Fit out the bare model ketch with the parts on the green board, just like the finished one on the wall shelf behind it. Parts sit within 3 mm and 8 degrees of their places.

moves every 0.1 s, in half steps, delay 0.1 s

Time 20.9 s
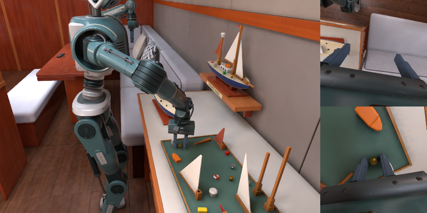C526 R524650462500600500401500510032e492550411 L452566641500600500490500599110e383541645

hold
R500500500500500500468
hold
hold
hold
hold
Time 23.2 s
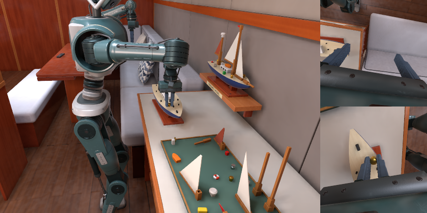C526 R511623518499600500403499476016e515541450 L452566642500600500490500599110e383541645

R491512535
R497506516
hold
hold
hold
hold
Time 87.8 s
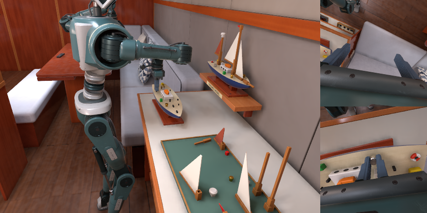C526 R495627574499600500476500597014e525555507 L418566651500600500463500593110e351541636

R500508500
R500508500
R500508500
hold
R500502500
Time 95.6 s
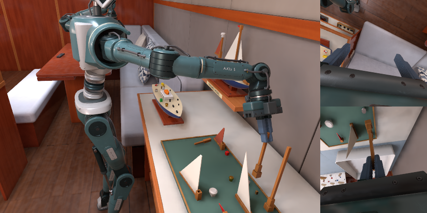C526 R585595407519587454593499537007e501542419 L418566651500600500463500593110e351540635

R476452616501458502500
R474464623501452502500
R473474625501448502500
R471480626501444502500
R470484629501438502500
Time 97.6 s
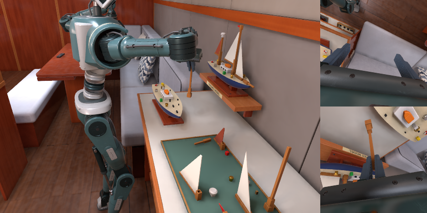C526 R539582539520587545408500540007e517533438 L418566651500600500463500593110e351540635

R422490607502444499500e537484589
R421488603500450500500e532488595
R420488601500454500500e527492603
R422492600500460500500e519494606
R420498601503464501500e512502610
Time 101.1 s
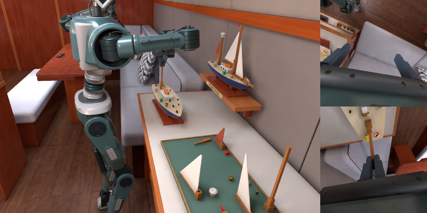C526 R502592589488587548403500476007e529536491 L418566651500600500463500593110e351541636

hold
R500500500
hold
R500496500
R500480500
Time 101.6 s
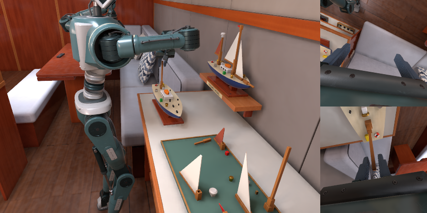C526 R502592589488587548403500476022e529536491 L418566651500600500463500593110e351541636

R501462496
R507456470e500470468
R514460440497500499500
R520488409493500498500
R523520389489500498500
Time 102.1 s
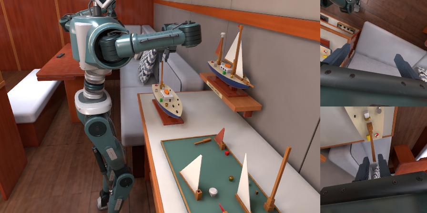C526 R505584577489588546403500476022e529530479 L418566651500600500463500593110e351540635

R531538380484500497500
R538542381482500496500e487508407
R544540386479500494500e482504417
R549540384477500495500e477506421
R554540386475500496500e476510424
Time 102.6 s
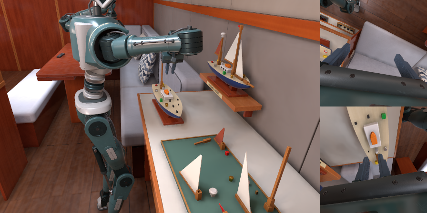C526 R515594545492595531403500476022e525533453 L418566651500600500463500593110e351540635

R559538387475500496500e474508435
R561536388477500493500
R564534390477500493500
R567534393477500495500
R570534396480500496500
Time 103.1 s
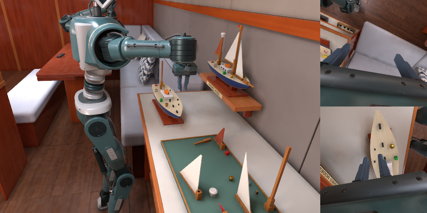C526 R530603517497599512403500476022e518536439 L418566651500600500463500593110e351541636

R571532400484500495500e474508462
R573532399485500494500e476508468
R578528401490500497500e477510470
R579528403e478508474
R582528407497500499500
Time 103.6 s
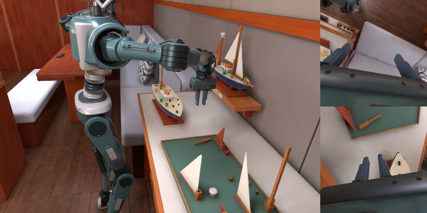C526 R550611490499600500403499476022e511539429 L418566651500600500463500593110e351540635

R580526412
R572528420
R558530436
R543528458
R526524476
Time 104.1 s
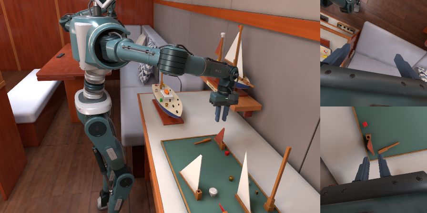C526 R569620468499600500403499476022e510543428 L418566651500600500463500593110e351540635

R511514490
hold
hold
hold
hold
hold
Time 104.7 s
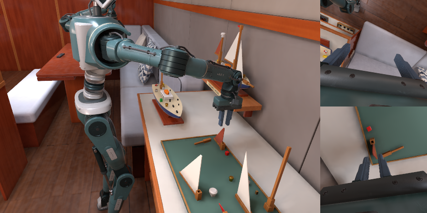C526 R571622466500600499403500476022e511543428 L418566651500600500463500593110e351540635

R499500503
hold
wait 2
R500516500500500500494
R498534501
R498550501
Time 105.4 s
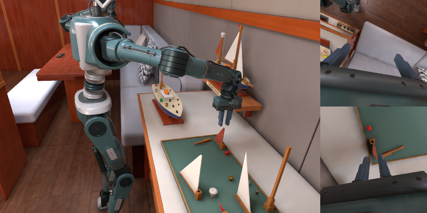C526 R571623467500600499403500476019e511544428 L418566651500600500463500593110e351540635

R500556500e511512513
R500546500
R502528499
R500514500
R500504500
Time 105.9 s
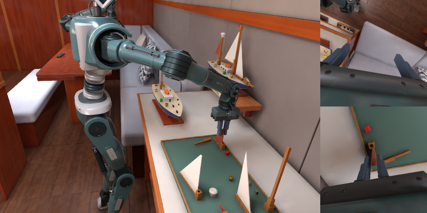C526 R571635467500600499403500476016e513547431 L418566651500600500463500593110e351541636

hold
hold
R500500500500500500484
hold
hold
hold
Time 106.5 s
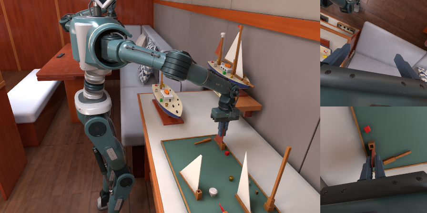C526 R571636467500600500403500476002e513547431 L418566651500600500463500593110e351541636

R500490500
R500470500
R500444500
R499420503
R488408521
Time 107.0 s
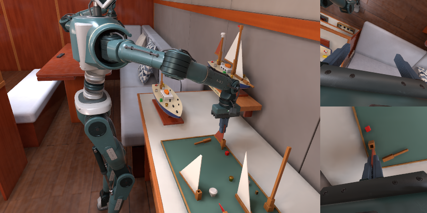C526 R571629467500600499403500476001e512546430 L418566651500600500463500593110e351541636

R470412555e494466496
R457422584
R449438598
R447448605
R446452607
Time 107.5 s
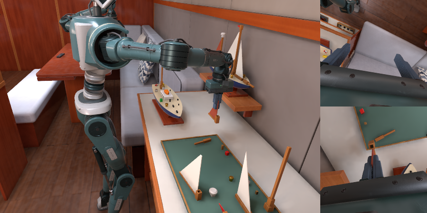C526 R561606486500600499403500476001e513537431 L418566651500600500463500593110e351541636

R444456608e531474548
R446460607e531468555
R447462611
R449466612
R448470615503500501500
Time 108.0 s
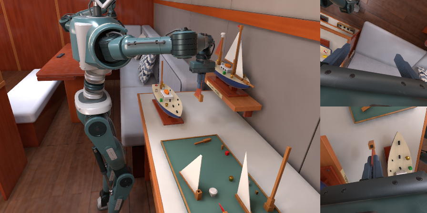C526 R546594515500600499403500476001e522530448 L418566651500600500463500593110e351540636

R451472616e527476592
R452472614e521472599
R448468615e514474603
R446466609e505478602
R444462608e496476601
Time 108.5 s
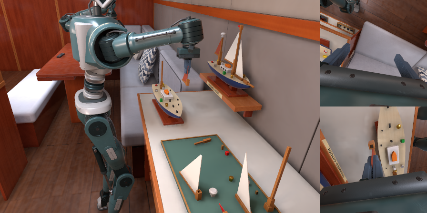C526 R534587544500600499403499476001e527525470 L418566651500600500463500593110e351540635

R441460607e489476603
R441458605e481476599
R440454603502500499500e472478598
R439452601e463478597
R440456597e458482593
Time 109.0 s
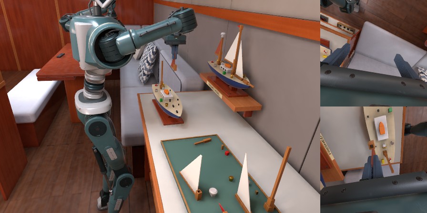C526 R516574576500600500403500476001e521517504 L418566651500600500463500593110e351540635

R448464583e456486583
R461476564e464494561
R474492543e476500540
R486502522
R496504508
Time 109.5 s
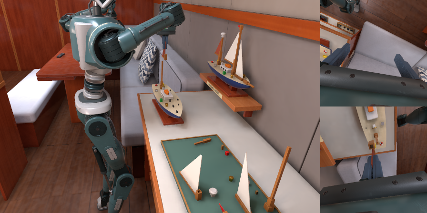C526 R505568593500600500403500476001e513515519 L418566651500600500463500593110e351540635

hold
hold
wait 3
R501500497
hold
hold
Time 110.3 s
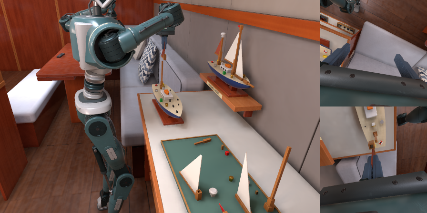C526 R505568594500600500403500476001e513515519 L418566651500600500463500593110e351540635

hold
R498500501
R493500498
R489500498
R489500498
R489500499
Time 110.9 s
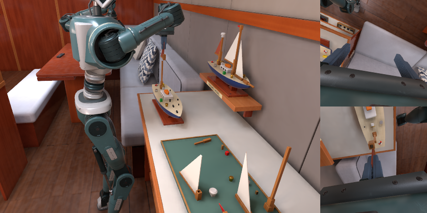C526 R503568594500600500403500476001e513515519 L418566651500600500463500593110e351540635

R491500499
R493502498
R496506499
R498510501
R500512500
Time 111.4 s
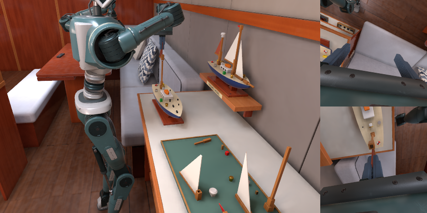C526 R502569593500600500403500476001e513515519 L418566651500600500463500593110e351540635

R500512500
R501510497
R500510500
R500510500
R500506500
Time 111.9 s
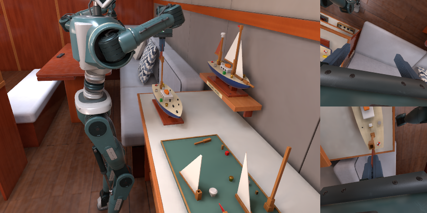C526 R502572593500600500403500476001e514517519 L418566651500600500463500593110e351540635

R500502500
hold
hold
R500518500
R500538500
R500560500e507522502
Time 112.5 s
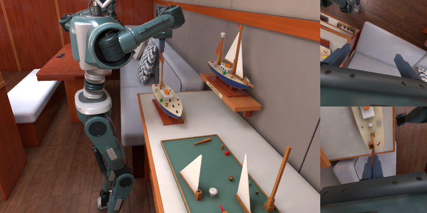C526 R501575593500600500403500476001e515519519 L418566651500600500463500593110e351540635

R500576500e508530504
R500584500e508538506
R500580500e506536506
R500568500
R500550500
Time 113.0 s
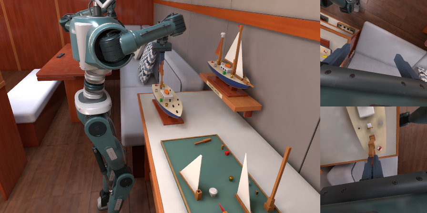C526 R501594593500600500403500476001e516527521 L418566651500600500463500593110e351540635

R500532500
R500516500
R500508500
hold
hold
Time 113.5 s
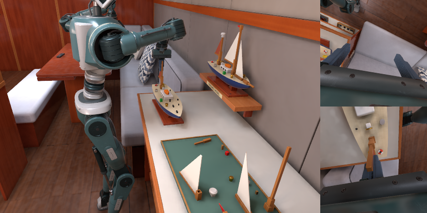C526 R501602593500600500403500476001e517531521 L418566651500600500463500593110e351540635

R500500500
hold
hold
hold
R500500500500500500527
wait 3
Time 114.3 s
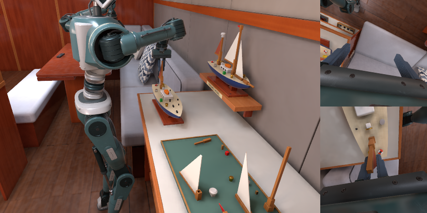C526 R501602593500600500403500476023e517531522 L418566651500600500463500593110e351540635

hold
hold
R500492500
R500474500
R502456495
R505442484
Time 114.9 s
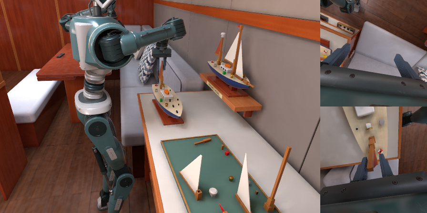C526 R501600593500600500403500476028e517530521 L418566651500600500463500593110e351540635

R512450460
R524486422e534478425
R535522391501504502500e544490399
R539534379501516502500
R540536381500526500500
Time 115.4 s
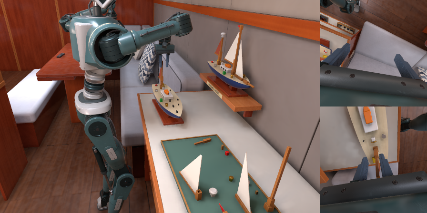C526 R506593577500600500403500477028e523524505 L418566651500600500463500593110e351540635

R541538385498532501500
R546540387498538501500e511506391
R553542389498544501500
R559544393500548500500
R562546397500550500500
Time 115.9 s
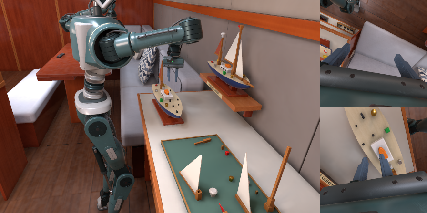C526 R520605543499600501401499515028e528528468 L418566651500600500463500593110e351540635

R565546400498552501500e484522410
R568548403498552501500e480518422
R570548402497552499500
R568550403499550498500
R566550402500548500500
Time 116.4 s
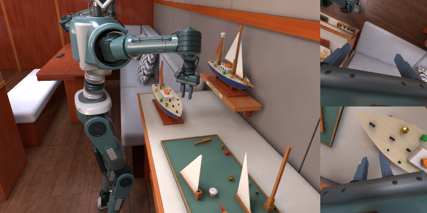C526 R536617518499600501417499556028e523533449 L418566651500600500463500593110e351541636

R561550401500546500500
R558552398500542500500e473520452
R551554396500534500500e472528455
R544558399499526498500e474534460
R534558414499516498500e481532475 Le501504502
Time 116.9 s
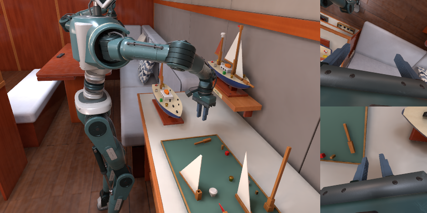C526 R552631490499600501447498585028e515541434 L418566651500600500463500593110e351541635

R526554438499508498500
R514546468
R506532487
R503514497
R500504500
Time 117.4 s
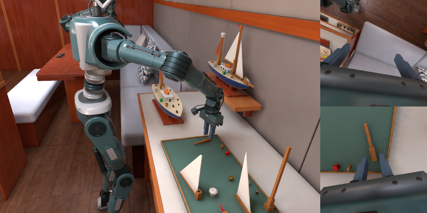C526 R558644476500600501454499589028e513548431 L418566651500600500463500593110e351541636

hold
hold
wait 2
R501498502
hold
hold
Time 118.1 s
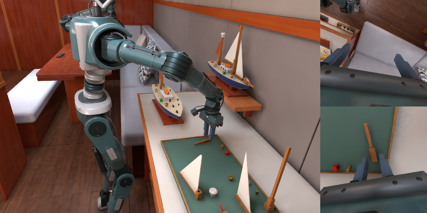C526 R558645476500600501454499589028e513548431 L418566651500600500463500593110e351541636

hold
R500514500
R498528501
R498530501
R500520500
R502510499
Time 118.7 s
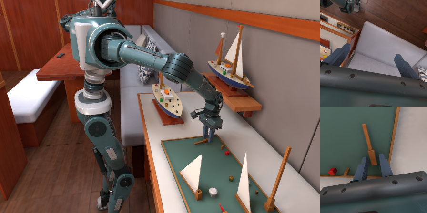C526 R558649476500600501454499589028e514550433 L418566651500600500463500593110e351541636

hold
hold
hold
R498500501500500500472
hold
hold
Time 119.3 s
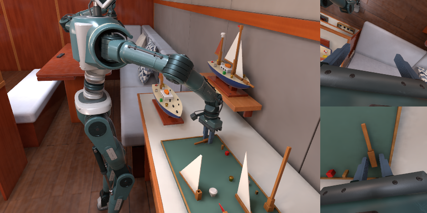C526 R558651476500600501454499589023e515551433 L418566651500600500463500593110e351541636

hold
hold
hold
R500490500
R500474500
R494454506500492500500
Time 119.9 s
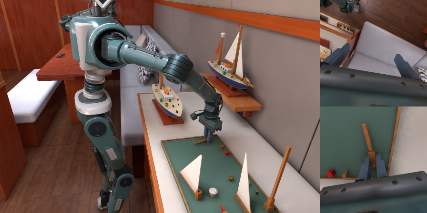C526 R558649476500600501454499589013e514550432 L418566651500600500463500593110e351541636

R483434518499478503500e490468484
R467432532499462503500
R451444548500446500500
R444460553500436500500
R442468553500434500500
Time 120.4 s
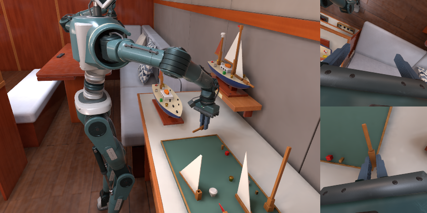C526 R550633484500600501427500568013e512544429 L418566651500600500463500593110e351541636

R443470551500434500500
R444470547501434502500e508482512
R441470543501434502500
R435466543500434500500
R435474543500442500500
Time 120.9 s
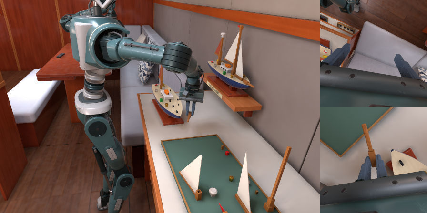C526 R535626496500600501401500517013e513540431 L418566651500600500463500593110e351541636

R443488549500450500500
R459506541501464502500
R480522522501482502500
R494524506500492500500
hold
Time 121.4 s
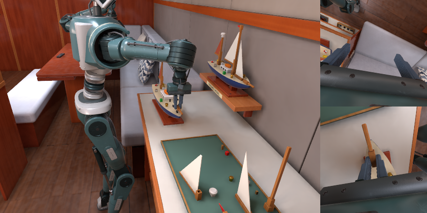C526 R522624507499600501403500477013e517540437 L418566651500600500463500593110e351541636

R500504500
hold
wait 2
R499502498
R501506497
R499508498
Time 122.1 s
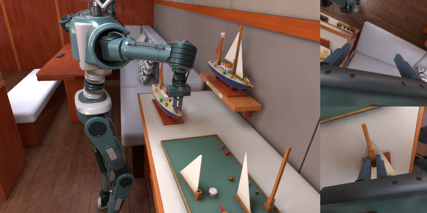C526 R522626507500600501403500476013e518541437 L418566651500600500463500593110e351541636

R500508500
R500508500
R500508500
R500508500
R500506500
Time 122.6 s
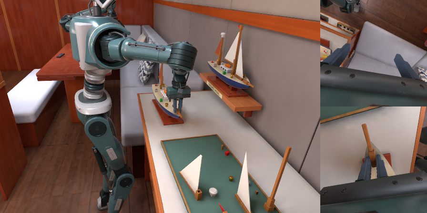C526 R522628506500600501403500476013e518542438 L418566651500600500463500593110e351541636

R500504500
hold
hold
hold
R500500500500500500515
hold
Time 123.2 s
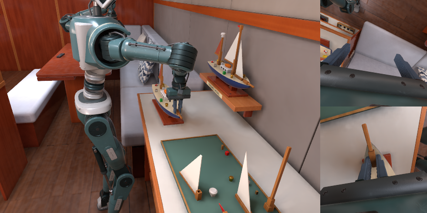C526 R522629506500600501403500476013e518542438 L418566651500600500463500593110e351541636

hold
hold
hold
hold
R500490500
R500474500e497484497
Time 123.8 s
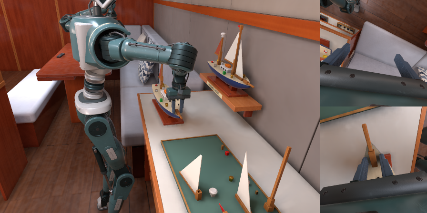C526 R522629506500600501403500476028e518542438 L418566651500600500463500593110e351541636

R513462487500504500500
R533460468500512500500
R553474446500526500500
R571496429500542500500
R579514422500554500500
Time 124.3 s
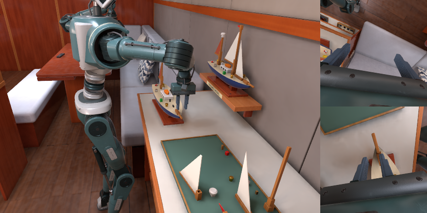C526 R529621500500600501401500486028e513539431 L418566651500600500463500593110e351541636

R577524423499562503500e479506475
R574528426500564500500e487506486
R569532430499564498500e494506494
R565534429500566500500e499512498
R568536428500566500500
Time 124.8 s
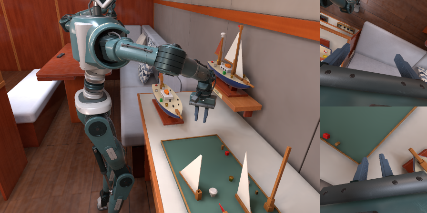C526 R551628477499600501412499548028e508542425 L418566651500600500463500593110e351541636

R570538426499562498500
R571540423497560499500
R566538427500550500500
R560534435500536500500
R545530451499522498500
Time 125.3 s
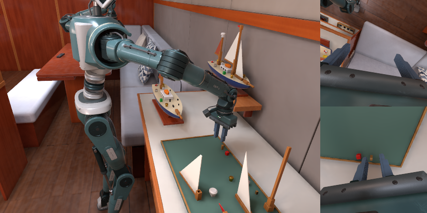C526 R568638459499600501447499585028e510546428 L418566651500600500463500593110e351541636

R526526472
R512520485e511506513
hold
hold
hold
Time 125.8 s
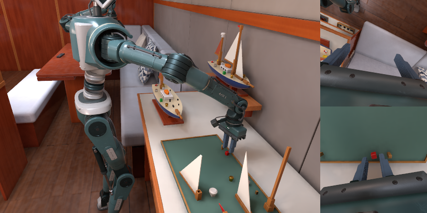C526 R575644451500600501455499589028e514550432 L418566651500600500463500593110e351541636

hold
R501516502
R501532502498498501500
R498532501
R500524500
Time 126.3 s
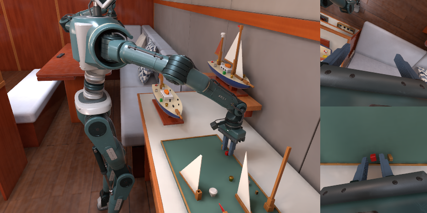C526 R575649452500600500454500589028e515552434 L418566651500600500463500593110e351541636

R499514498
R500504500
hold
hold
R500500500500500500472
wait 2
